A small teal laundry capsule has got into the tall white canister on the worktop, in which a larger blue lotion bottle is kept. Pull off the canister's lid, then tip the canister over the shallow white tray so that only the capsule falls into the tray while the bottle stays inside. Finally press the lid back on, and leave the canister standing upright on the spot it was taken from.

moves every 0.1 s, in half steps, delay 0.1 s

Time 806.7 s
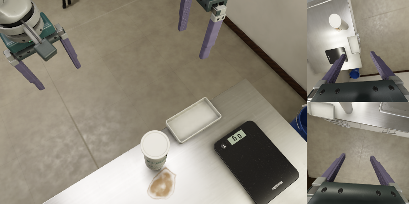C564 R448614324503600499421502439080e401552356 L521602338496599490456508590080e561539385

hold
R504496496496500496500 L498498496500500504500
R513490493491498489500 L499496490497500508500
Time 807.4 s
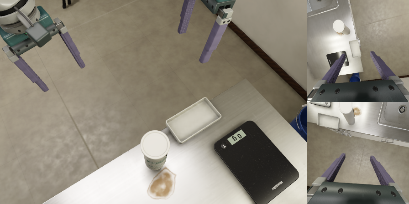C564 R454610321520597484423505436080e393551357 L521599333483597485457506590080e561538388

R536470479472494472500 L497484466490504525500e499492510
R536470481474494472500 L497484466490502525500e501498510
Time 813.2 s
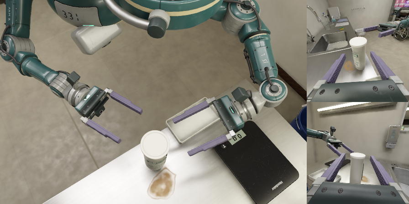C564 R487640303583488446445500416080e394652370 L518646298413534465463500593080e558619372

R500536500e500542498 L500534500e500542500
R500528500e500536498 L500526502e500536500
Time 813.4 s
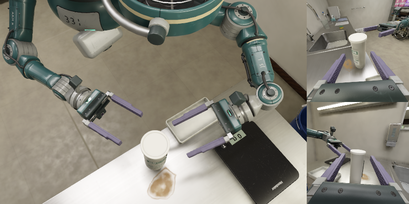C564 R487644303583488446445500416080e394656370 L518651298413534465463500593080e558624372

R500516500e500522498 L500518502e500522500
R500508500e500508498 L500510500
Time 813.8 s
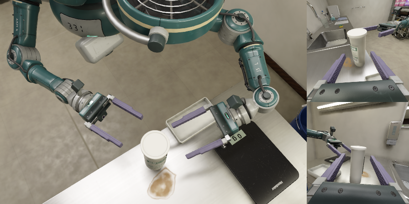C564 R487647303583488446445500416080e394659370 L518654298413534465463500593080e558627373

hold
hold
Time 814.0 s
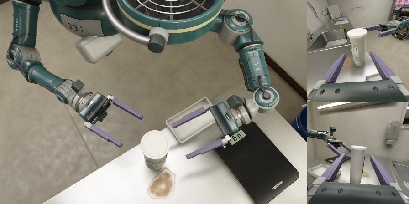C564 R487647303583488446445500416080e394659370 L518654298413534465463500593080e558627373

R513490489500500498500 L482514495
R526482478 L463526487
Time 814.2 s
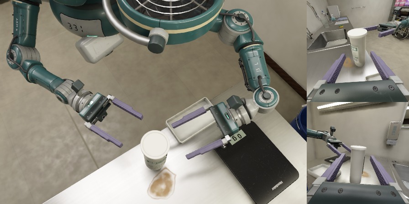C564 R487647303583488445445500416080e395658369 L518654298413534465463500593080e558627372

R541478469 L448536480
R547484466 L442540479
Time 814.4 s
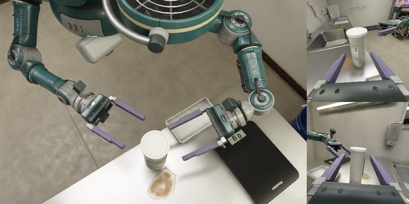C564 R490645301583487446445500416080e396657368 L515656297413534465463500593080e557628372

R553488464500502500500 L438542479
R551492466 L440540479502500502500
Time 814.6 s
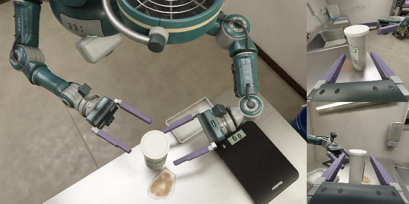C564 R494643297583487446445500416080e401653365 L509660294413534465463500593080e556630370

R541494471 L451532482
R530494478 L463526485500500500500
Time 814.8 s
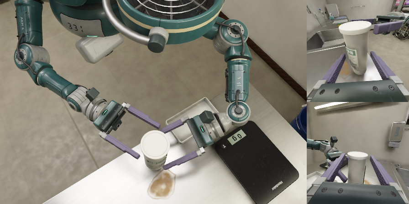C564 R501642293583487445445500417080e410647362 L501665292412533466463499593080e554633366

R523496484 L473522490
R519498488 L481518492
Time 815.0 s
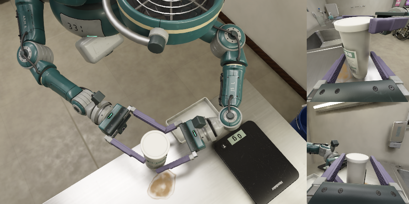C564 R504641291583487445445500417080e414645361 L497667290412533466464500593080e553635365

R511500493 L490510495
hold
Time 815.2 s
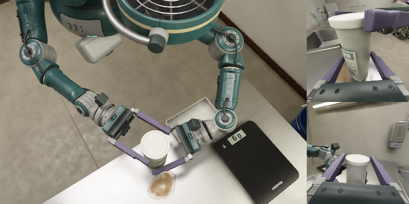C564 R505641290583487445445500417080e415644361 L496669290412533466463500593080e552635364

hold
R500500500500500500460 L500500500500500500460
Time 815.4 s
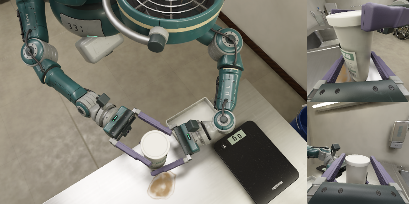C564 R506641290582487445445500417080e416643361 L496669290412534466463500593080e552636364

R500500498500500500460 L500500500500500500460
R500500500500500500460 L500500500500500500460
hold
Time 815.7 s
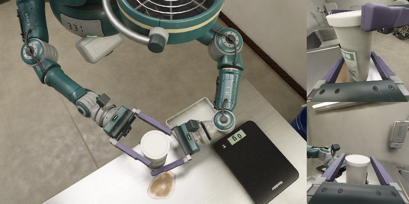C564 R506641290582487445445500417080e416643361 L496669289412534466463500593080e552636364

R498500500500500500460 L500500500500500500460
R498500500500500500490 L500500500500500500460
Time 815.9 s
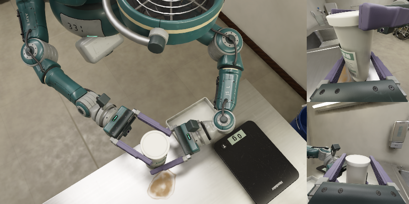C564 R506641290582487445445500417074e416643361 L496669290412534466463500593068e552636364

R500502500500500500490 L500500500500500500490
R500502500500500500490 L502500500500500500490
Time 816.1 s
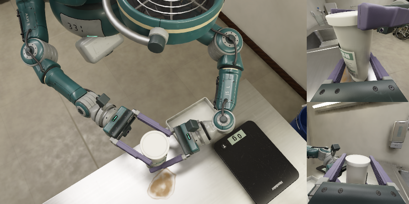C564 R506641290582487445445500417073e416643361 L495669290412534466464500593062e552636364

L502500500500500500490
hold
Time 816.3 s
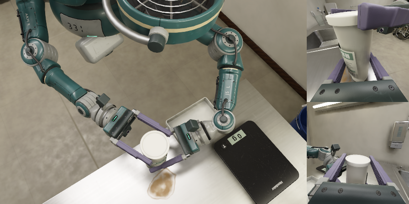C564 R506641290583487445445500417073e416643361 L495669290412534466463500593062e552636364

L500500500
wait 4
R500492500
R500484500
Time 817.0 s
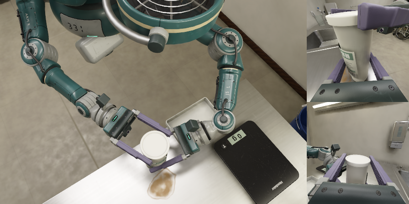C564 R506641290582487445445500417073e416643361 L495669290412534466463500593062e552636364

R500474500
R500468500
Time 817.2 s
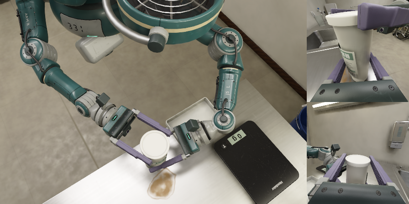C564 R506640290583487445444500417073e416643361 L495668290412533466464500593062e552635364

R500482500
R500494500
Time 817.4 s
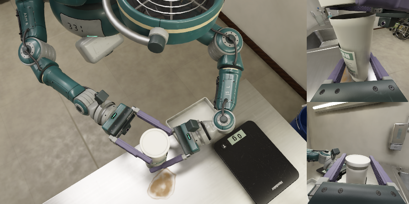C564 R506636290582487445445500417073e415641360 L495669290412534466463500593062e552636364

hold
hold
R499476508504498500500 L508480503495502494500
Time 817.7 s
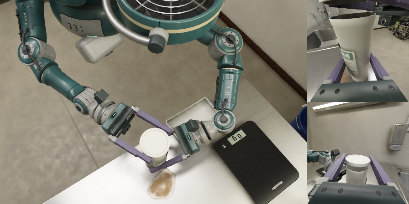C564 R506636290582487445445500417073e415641360 L495669290412534466463500593062e552636364

R498450520510496503500 L518458503487504485500
R498432530513494507500 L528442504480506478500
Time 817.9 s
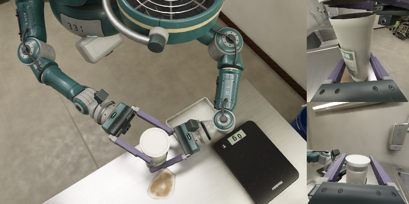C564 R506633291583488445445502416073e413640359 L496667290413535466464503593062e553633365

R497432540515494507500e469478491 L532444507476506474500
R494442546517494507500e473476492 L533454509474506472500
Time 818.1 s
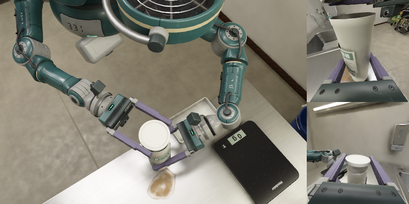C564 R505628293584492446446504416073e411640359 L499663290415539465466510594062e554631366

R492458548519492508500e474480494 L533468509474508470500
R492476549519492510500e474482496 L533480509474508470500
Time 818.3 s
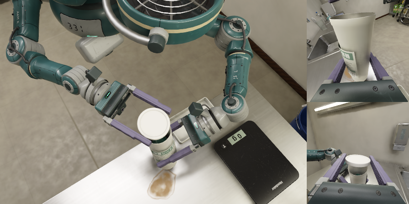C564 R505621299585499448448509415073e407636358 L503657292419545462471525592062e557627370

R492490551517492509500 L533488509474508470500
R494504554517492509500 L533496509472508470500
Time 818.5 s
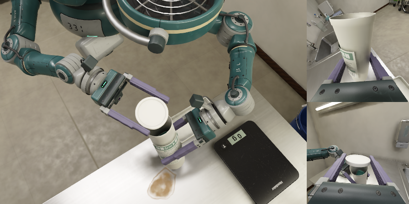C564 R504618304587505451450513414073e404635357 L506655292424551460477536590062e558625372

R496518552519492508500 L534502507474508470500
R498530550519492508500 L536506507474508470500
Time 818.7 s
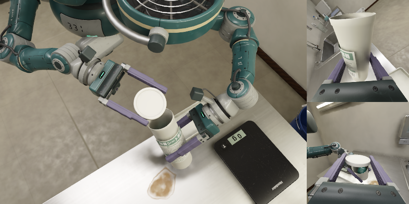C564 R503619310588511453452516414073e403635357 L510655293428555457484547587062e559623375

R500540548519492510500 L536508507474506470500
R502550546519492510500 L534512507474506470500
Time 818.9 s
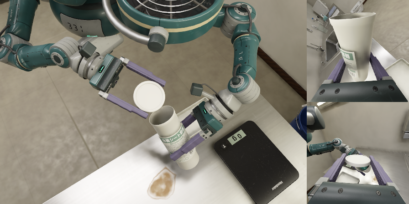C564 R502622313588515456453520414073e402635358 L512655294432557455490554584062e559623376

R506558543519492510500 L533514509474508470500
R511566539519492508500 L533516509474508470500
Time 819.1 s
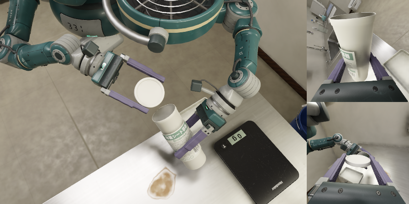C564 R503626318589521459455524414073e401637358 L516656294437560450498562578062e560621379

R515570537517492507500 L536518507474506470500
R519576534519492510500 L536520507474506470500
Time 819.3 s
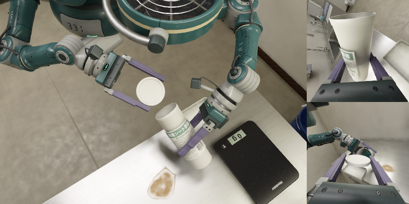C564 R504635323589527464457530415073e401641359 L520659296444562445509570570062e561618384

R524580530519492510500e514518505 L534522507474508470500
R528584524519492510500e520518506 L533524509474508470500
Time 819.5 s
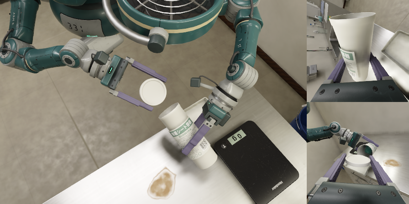C564 R505641326589531468458533416073e402642359 L523660296448563442516574565062e562618386

R533586519517492509500e528518506 L533526509474508470500
R539584515517494509500e538516507 L533524509474506470500
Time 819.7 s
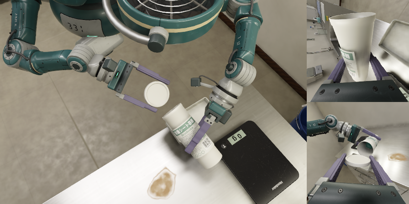C564 R509652329589537474459539417073e405645360 L527663297454562436529578556062e562616390

R541578509517494509500 L534518507474506470500
R546566506519494510500 L534508507474506470500
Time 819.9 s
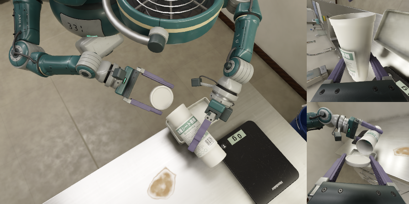C564 R513660331588542478460542419073e410646361 L530666298460561432539579547062e562615393

R546552502517494507500 L532500507476506472500
R540536499514494505500 L526496506480506476500
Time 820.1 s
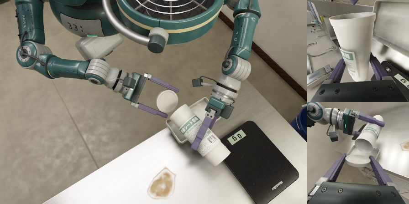C564 R518667331587546483461547421073e416646362 L534667299464558427548579539062e562614395

R528524496510496505500 L518496505485504483500
R516512497 L510496503493502491500
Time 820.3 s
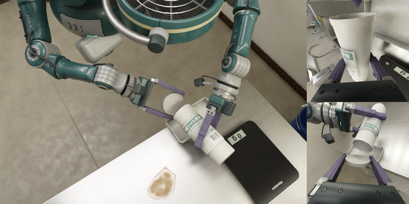C564 R522670331587548487462550422073e421645363 L536666299467556424555577533062e562614397

R506504499502500502500
hold
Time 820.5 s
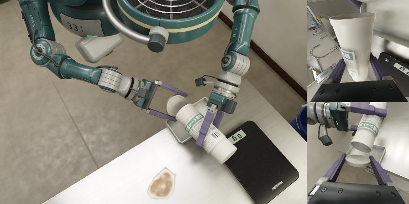C564 R523671331587549488461550423073e422645363 L537666300468555423557576531062e562614398

hold
hold
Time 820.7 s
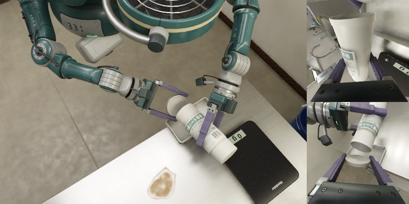C564 R523671331586549488461550423073e422645363 L537666300468555423557576531062e562614398

hold
R500500498
hold
R500500498
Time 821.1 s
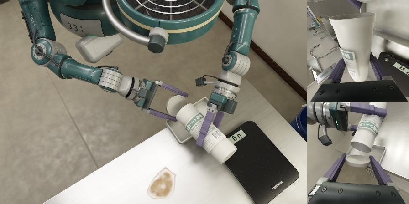C564 R523671331586549488461550423073e422645363 L537666300468555423557576531062e562614398

hold
hold
hold
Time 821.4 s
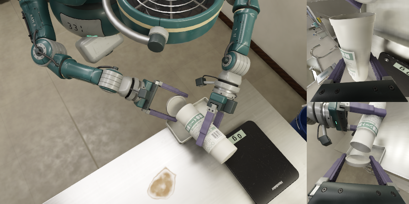C564 R523671330586549488461550423073e422645363 L537666300468555423557576531062e562614398

L500498500498500500500e501512506
Le501518506
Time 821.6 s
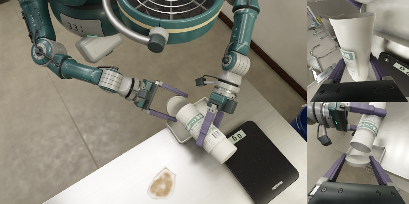C564 R523671330586549488461550423073e422645363 L537666300468555423557576531062e562614398

L500500500e502520504
Le502520504
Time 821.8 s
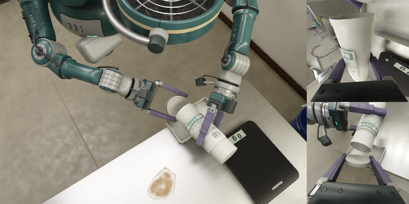C564 R523671331586549488461550423073e422645363 L537666300468555423557576531062e562617399

Le502524504
Le501524506
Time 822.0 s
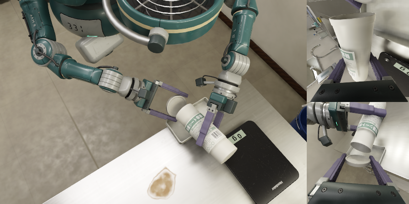C564 R523671331586549488461550423073e422645363 L537666300468555423557577531062e562619399

Le502522504
Re500500500 Le500524504
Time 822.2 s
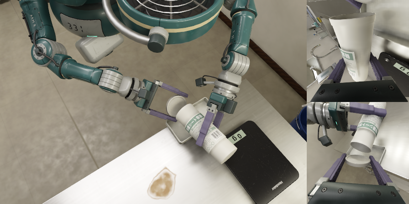C564 R523671331586549488461550423073e422645363 L537666300468555423557576531062e562621400

L500496500498500498500e498524506
L500488502493500493500e499512512
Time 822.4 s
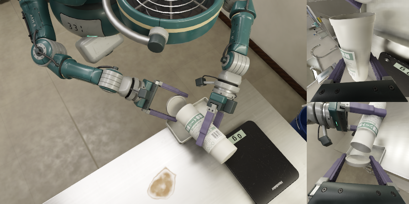C564 R523671330586549488461550423073e422645363 L537666300468555423557576531062e562623400

L498478504487500489500e498500520
L498470504481500484500e496496520
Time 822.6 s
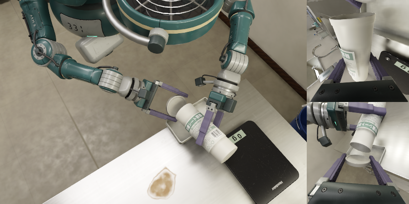C564 R523671331586549488461550423073e422645363 L537664300470553421559576528062e562624401

L498466504477500484500
L494466505477500482500
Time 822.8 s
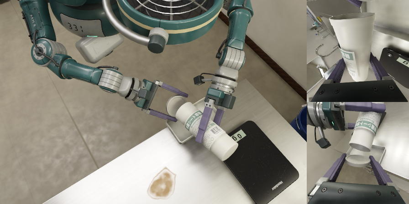C564 R523671330586549488461550423073e422645363 L537661300473549417563574523062e562624403

L493468509477500482500
L491468509477502482500
